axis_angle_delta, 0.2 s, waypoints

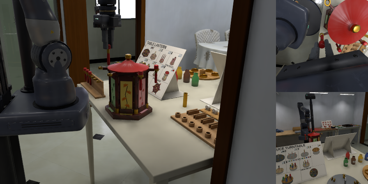R 263 119 330, -1 0 -100, 73 68 0, 18. Base. Camera 216 -892 483, 16 93 -33, 99 -16 1

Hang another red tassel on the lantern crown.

position: 0.3 -1.0 -1.6; rotation: -0.94 -0.31 0.15 0.5; gripper: 1.0
base: 0.0 0.0 0.0
